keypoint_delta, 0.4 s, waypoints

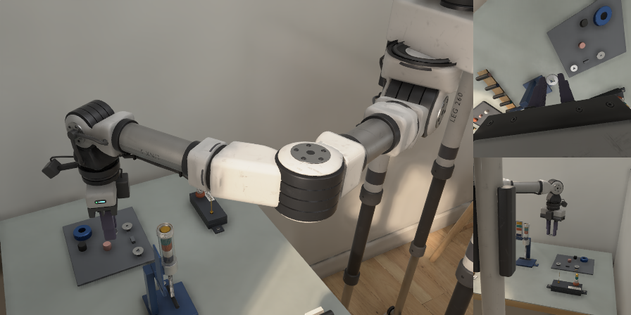R -237 574 636, -2 100 -1, -20 0 98, 23. Base. Camera 724, 0 55 84, 100 0 0

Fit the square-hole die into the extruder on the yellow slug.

R567427474498500507503500496 B500500500
